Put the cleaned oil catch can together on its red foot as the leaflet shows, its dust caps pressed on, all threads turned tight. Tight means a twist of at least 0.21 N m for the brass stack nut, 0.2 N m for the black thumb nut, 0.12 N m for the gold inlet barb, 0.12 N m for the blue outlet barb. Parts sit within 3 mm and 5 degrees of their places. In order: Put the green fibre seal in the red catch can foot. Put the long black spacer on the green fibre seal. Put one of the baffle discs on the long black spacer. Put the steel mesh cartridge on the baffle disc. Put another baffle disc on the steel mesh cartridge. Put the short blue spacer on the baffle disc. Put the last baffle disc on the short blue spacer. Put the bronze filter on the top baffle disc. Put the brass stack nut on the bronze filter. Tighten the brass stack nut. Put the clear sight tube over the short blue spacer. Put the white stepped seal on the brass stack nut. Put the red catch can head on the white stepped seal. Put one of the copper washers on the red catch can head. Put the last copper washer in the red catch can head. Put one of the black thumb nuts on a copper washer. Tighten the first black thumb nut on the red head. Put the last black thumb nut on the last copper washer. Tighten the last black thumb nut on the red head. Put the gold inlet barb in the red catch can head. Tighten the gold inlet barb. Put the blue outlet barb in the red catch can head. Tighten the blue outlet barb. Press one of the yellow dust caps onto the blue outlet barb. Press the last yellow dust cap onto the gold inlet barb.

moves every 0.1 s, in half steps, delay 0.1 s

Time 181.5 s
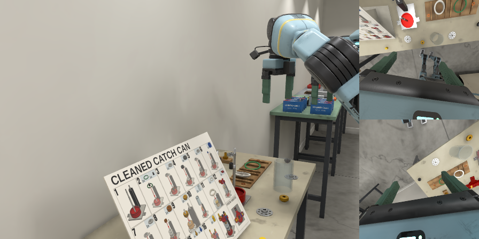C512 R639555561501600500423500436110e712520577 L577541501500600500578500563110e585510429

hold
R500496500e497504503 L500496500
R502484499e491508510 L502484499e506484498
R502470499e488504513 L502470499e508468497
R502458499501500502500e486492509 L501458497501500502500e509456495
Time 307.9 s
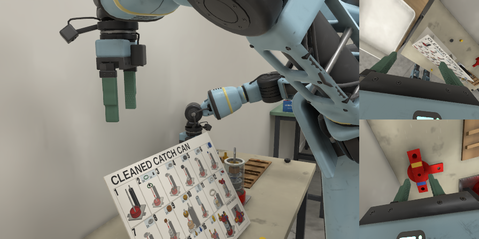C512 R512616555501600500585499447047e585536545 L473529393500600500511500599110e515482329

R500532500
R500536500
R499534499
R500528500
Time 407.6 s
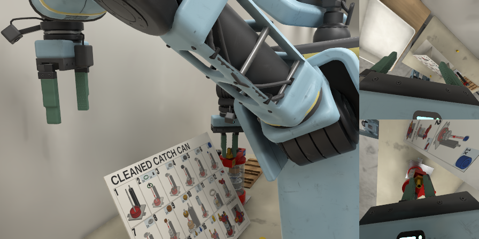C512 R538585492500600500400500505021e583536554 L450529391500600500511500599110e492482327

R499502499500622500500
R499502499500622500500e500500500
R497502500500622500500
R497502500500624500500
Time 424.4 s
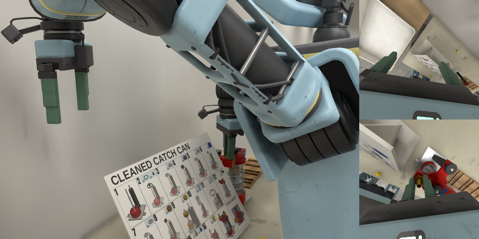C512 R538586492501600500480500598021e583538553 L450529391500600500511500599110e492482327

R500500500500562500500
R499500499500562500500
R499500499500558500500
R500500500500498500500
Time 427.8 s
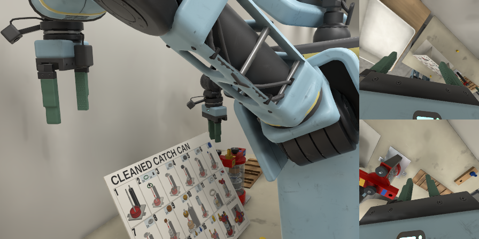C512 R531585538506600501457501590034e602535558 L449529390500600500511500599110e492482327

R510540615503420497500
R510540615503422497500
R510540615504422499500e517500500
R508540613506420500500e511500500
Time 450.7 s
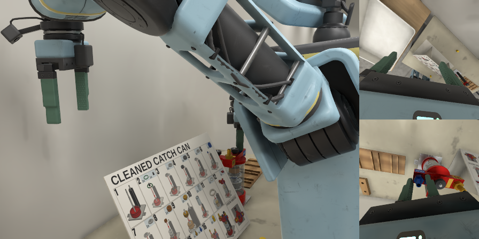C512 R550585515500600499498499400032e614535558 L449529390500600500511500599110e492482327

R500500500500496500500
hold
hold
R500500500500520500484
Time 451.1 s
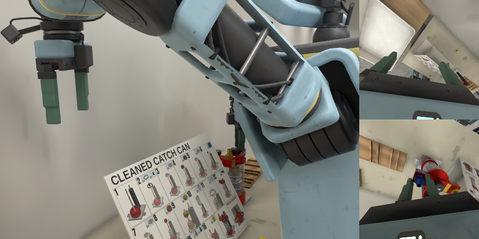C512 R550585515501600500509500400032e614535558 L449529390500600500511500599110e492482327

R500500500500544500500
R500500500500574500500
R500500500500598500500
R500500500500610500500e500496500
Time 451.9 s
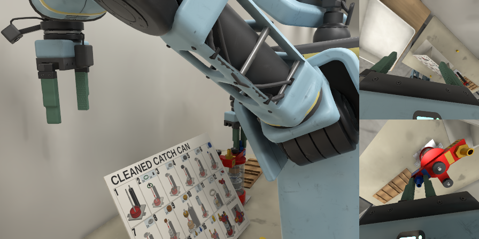C512 R550585515500600500413500450023e614535558 L450529390500600500512500599110e492482327

R499500499500612500500e497496500
R499500499500612500500
R497500497500614500500
R497500497500614500500
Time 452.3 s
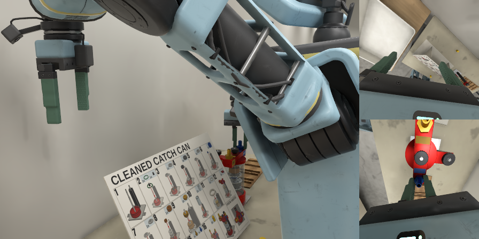C512 R551585515501600500404501529023e614535558 L450529390500600500511500599110e492482327

R496500498499610501500
R496500498499592501500
R496500498500572500500e499496501
R496500498501564501504
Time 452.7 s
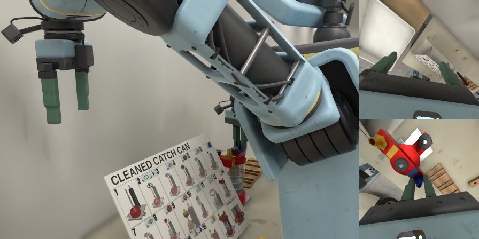C512 R551586515501600500452501588023e614536558 L450529390500600500512500599110e492482327

R496500498500562503500
R497500500499562501500
R497500500500562500500
R499500499500562500504
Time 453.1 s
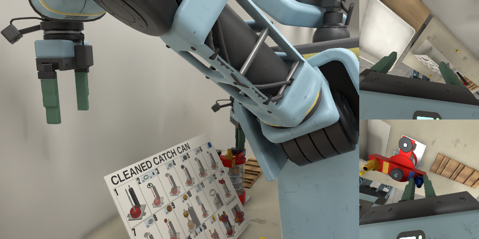C512 R550586515500600500491500600022e614535558 L450529390500600500511500599110e492482327

R499500499500560500500
R500500500500560500500
R499500499500558500500
R500500500500500500500
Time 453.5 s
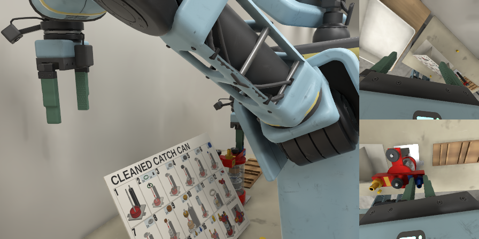C512 R550586515500600499540500592021e614536558 L450529391500600500511500599110e492482327

hold
hold
hold
hold
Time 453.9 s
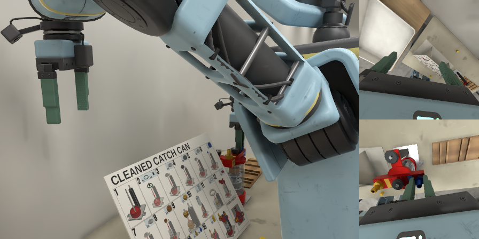C512 R550586515501600499541500591021e614536558 L449529390500600500511500599110e492482327

R500500500500502500500
R500500500500518500500
R500500500500536500500
R500500500500544500500
R500500500500542500500
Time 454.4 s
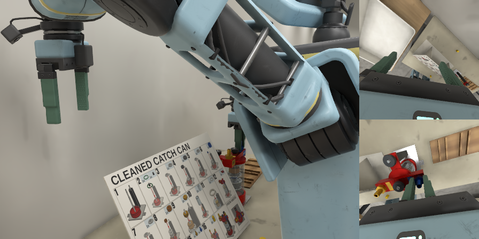C512 R550586515500600499555500583021e614536558 L449529390500600500511500599110e492482327

R500500500500528500500
hold
hold
R499500499500502500512
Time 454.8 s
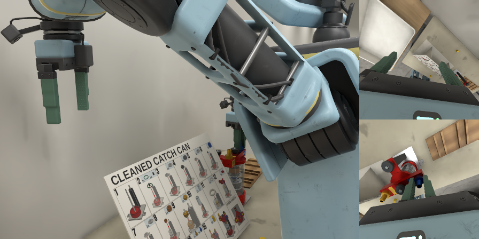C512 R550586515500600500567500574022e614537558 L449529390500600500511500599110e492482327

hold
R500500500
hold
hold
hold
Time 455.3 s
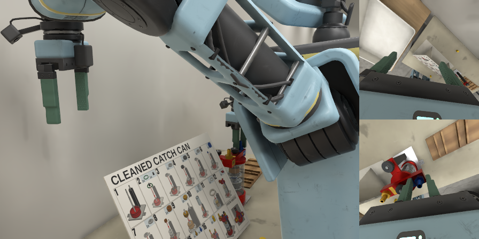C512 R550586515500600500568500574034e614537558 L449529390500600500511500599110e492482327

R490480510
R475458521500498500500
R451442524500486500500
R430446519500468500500e436480500
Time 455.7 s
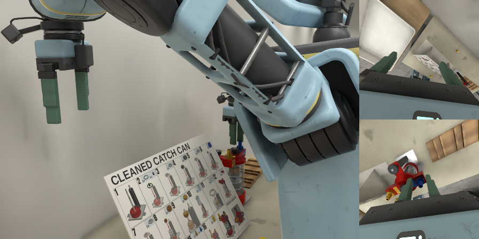C512 R548581517500600500567500574034e613535558 L450529390500600500511500599110e492482327

R415482495500440500500
R407524469500416500500
R405548452500402500500
R407552448501402501500
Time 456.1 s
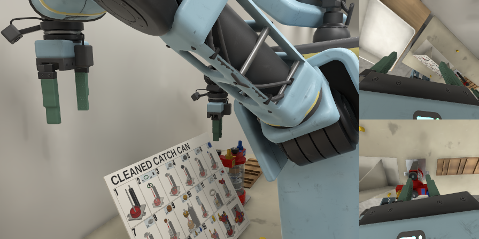C512 R528579515501600499524501597034e595535557 L449529390500600500511500599110e492482327

R408554446501402501500
R410554448500402500497e408520458
R410554448499400501500e412516454
R408554449500400503500
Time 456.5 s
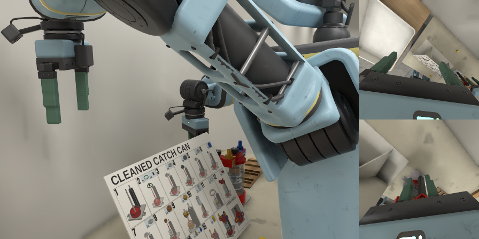C512 R509589504502600500453501588031e574540549 L450529390500600500511500599110e492482327

R407556448500402503500
R405556446500402503500
R409556448500400500500
R409554448500400500500
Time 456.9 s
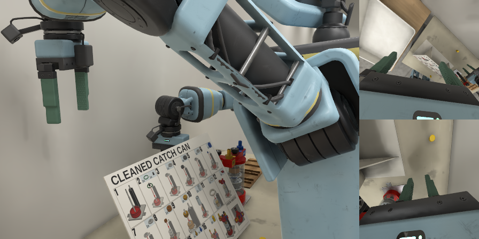C512 R489601492501600500406501535031e556544536 L449529390500600500511500599110e492482327

R410554448500402503500
R414554452500410503500
R439548467500434503500
R467540482499464501500
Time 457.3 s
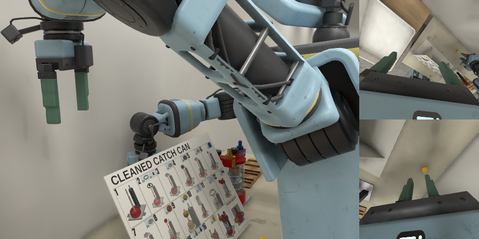C512 R471612482501600500405501468031e541547518 L449529390500600500511500599110e492482327

R489526494499484501500
hold
R500502500501500501500
hold
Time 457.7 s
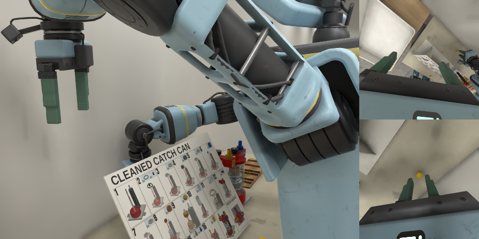C512 R469616481500600500409500458031e538549512 L450529391500600500512500599110e492482327

R500504500
R500516503
R498532504
R499538501
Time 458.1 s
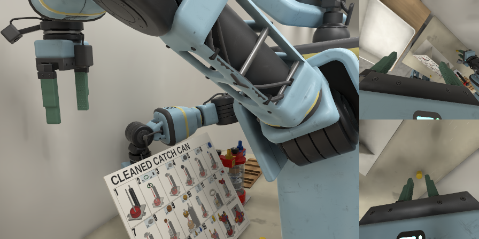C512 R469618481500600500409500458031e538550512 L449529390500600500511500599110e492482327

R499534501
R499528501
R500524500
R501516499
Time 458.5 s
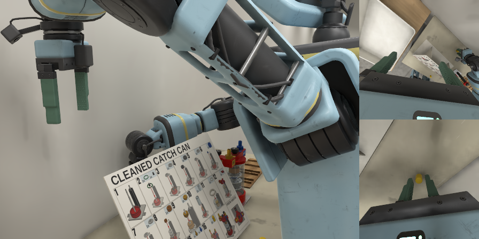C512 R468626481500600500409500458031e538553509 L449529390500600500511500599110e492482327

hold
hold
R499498501500502500479
hold
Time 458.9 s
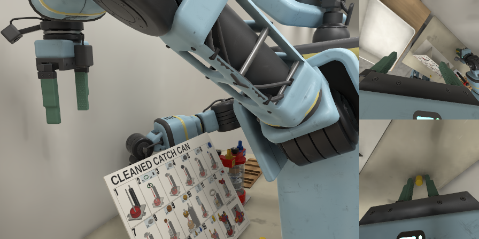C512 R468627481500600500409500458030e538554509 L449529390500600500511500599110e492482327

R500500500500500500500
hold
hold
R500500500500500500493
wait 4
R507476496
R516448493
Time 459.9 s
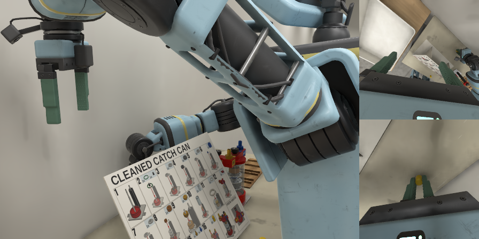C512 R468627481500600500409500458017e538554509 L449529390500600500511500599110e492482327

R530420499500498500500
R545408513499496499500
R558412536499492499500
R569424559499490499500
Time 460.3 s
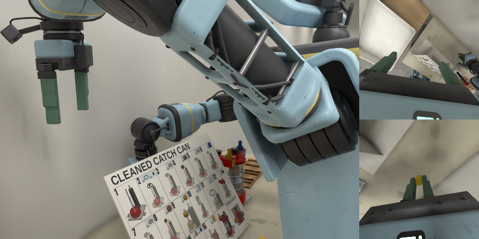C512 R474612481500600500410500457017e542547519 L449529390500600500512500599110e492482327

R577432567499488499500
R583434565501488499500
R592440556501490499500
R596444549499490499500
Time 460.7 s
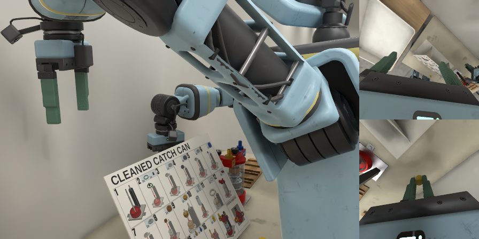C512 R490596494500600500414500450017e555539537 L449529391500600500511500599110e492482327

R602450544499490499500
R606452540500490497500
R609454534500492497500
R612456531500492497500
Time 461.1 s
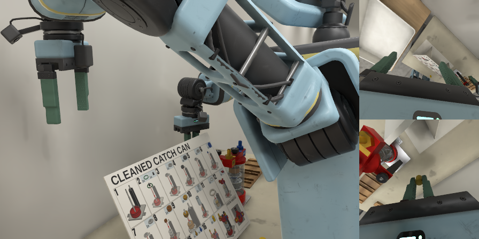C512 R508586503499600500417499444017e574534550 L449529390500600500511500599110e492482327

R611458530499492499500
R612460529499492499500
R610462526500492497500
R604468526500494497500
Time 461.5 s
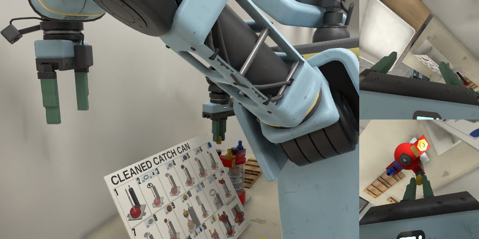C512 R534576511500600500421500439017e596530557 L449529390500600500511500599110e492482327

R572494518499496499500
R537520510
R511522503
hold
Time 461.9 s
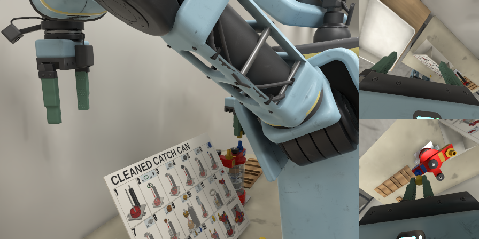C512 R550574514500600499423500436017e613529558 L450529390500600500511500599110e492482327

hold
hold
R501502501
R501506501
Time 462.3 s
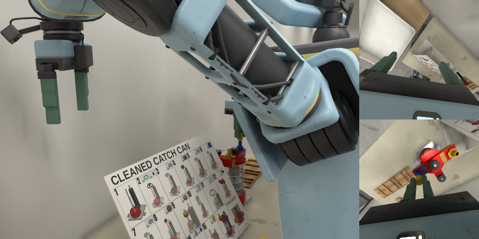C512 R550575514500600499423500436017e614530558 L449529390500600500511500599110e492482327

R501510501
R500512500
hold
hold
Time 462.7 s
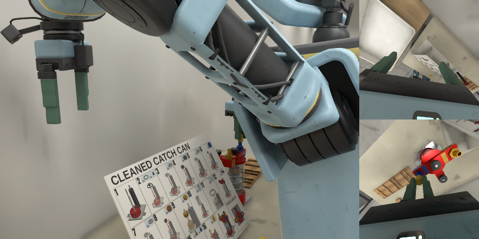C512 R551577515501600499423500437017e614531558 L449529390500600500511500599110e492482327

hold
R500512500
R500524500
R500526500
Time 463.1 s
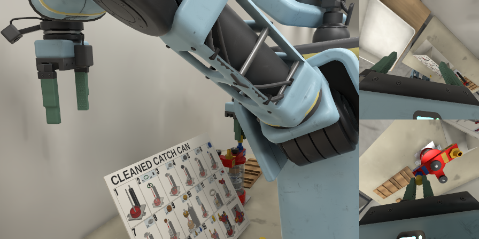C512 R551578515500600499423500437017e614531558 L449529390500600500511500599110e492482327

R500522500
R500520500
R500526500
hold
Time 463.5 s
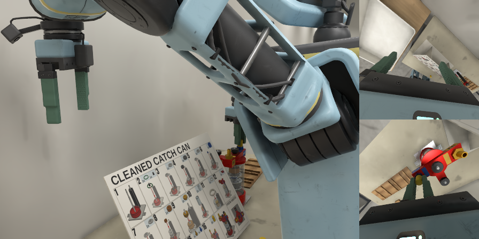C512 R551581515500600500423500437017e614532558 L450529390500600500512500599110e492482327

hold
hold
R500516500
hold
R500512500
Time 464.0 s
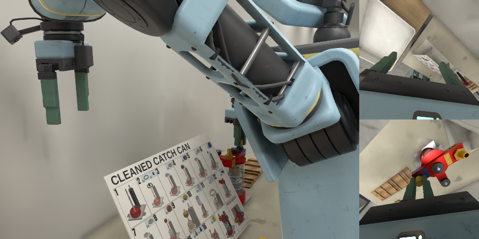C512 R550582515500600500423500437017e614533558 L450529390500600500511500599110e492482327

R500506500e500494500
R500504500
R500500500500500500513
hold
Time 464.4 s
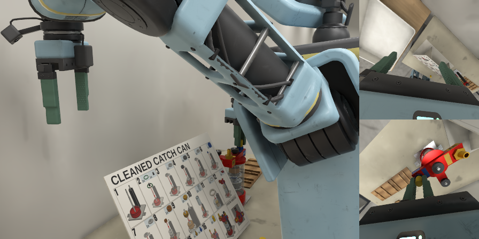C512 R551582515500600500423500436017e614532558 L449529390500600500511500599110e492482327

hold
hold
hold
hold
R500484500
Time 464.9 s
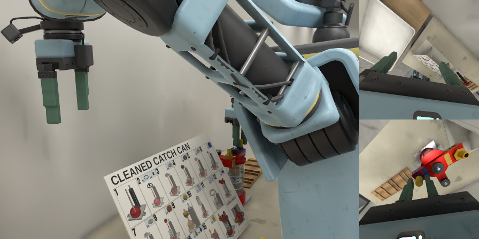C512 R551582515500600500423500436030e614532558 L450529390500600500511500599110e492482327

R500466500
R500448500
R500440500
R500448500
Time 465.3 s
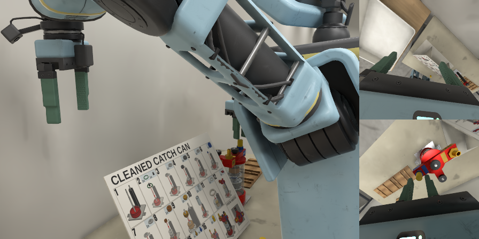C512 R551574515500600500423500436030e614530558 L450529390500600500511500599110e492482327

R500464500
R500482500
hold
hold
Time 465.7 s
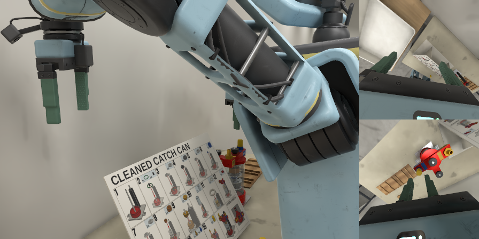C512 R551567515500600500423500436030e613527558 L449529390500600500511500599110e492482327

hold
B496500500
B484500500
B469500500
B455501500
B447501501
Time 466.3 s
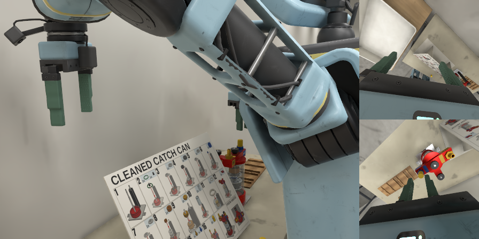C512 R555568512501600499423500436030e618527555 L453530388501600500511500599110e497482324

B446501501
B453500500
B466500500
B482500500
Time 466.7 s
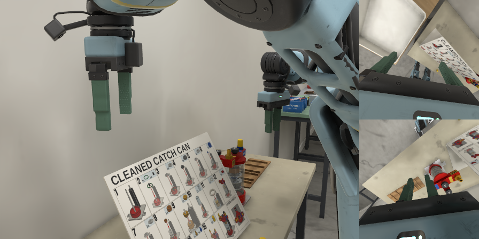C512 R574567501500600500423500436030e637527544 L473528377500600500511500599110e516482313

R491502505
hold
hold
hold
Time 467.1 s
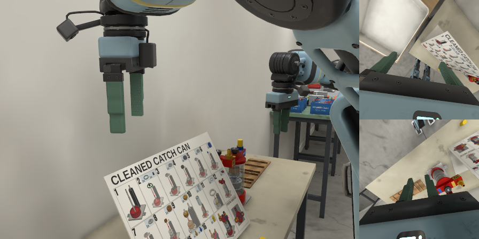C512 R579567498500600500423500436030e641527542 L478529374500600500511500599110e520482310

hold
hold
hold
hold
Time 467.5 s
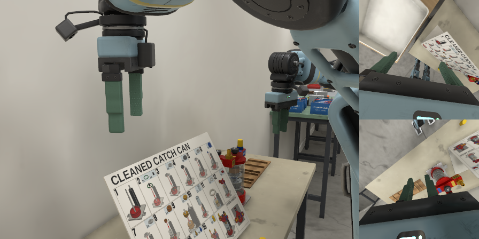C512 R579567498500600500423500436030e641527542 L478529374500600500511500599110e520482310

hold
R500502497500498500500
R493512481500490500500
R484528463500478500500
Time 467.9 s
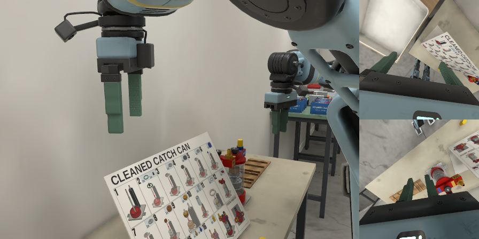C512 R579567498500600500423500436030e641527542 L478529374500600500511500599110e520482310

R472544441500464500500
R465556425500454500500
R463562417500448500500
R463564414500446500500e397534476
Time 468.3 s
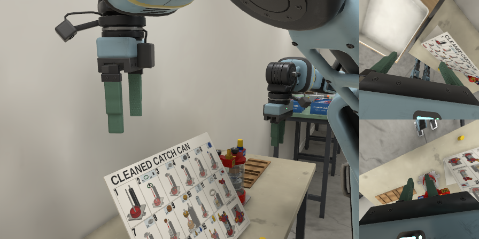C512 R574576487501600500441500420030e627531541 L478529374500600500511500599110e520482310

R463564414500446500500e398534467
R463564414499448501500e401538459
R462566413499446501500e405542452
R462564413500446500500
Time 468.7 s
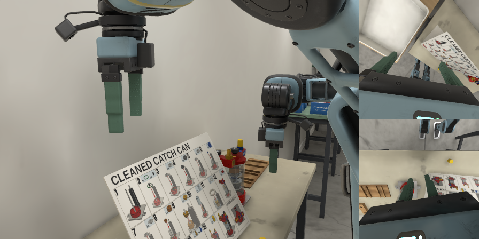C512 R567588471501600500472501404030e605539535 L478529374500600500511500599110e520482311

R463564414500448500500
R463564414499448501500
R463562417499448501500
R467560424500452500500
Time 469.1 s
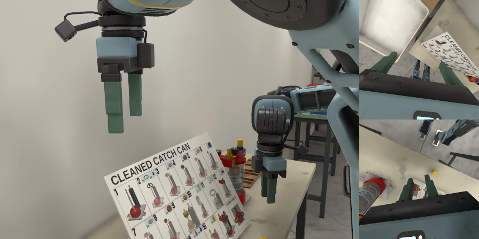C512 R558604450501600500516500401030e587548521 L478529374500600500511500599110e520482310

R478552447500468500500
R487540471499484501500
R495522491500494503500
hold
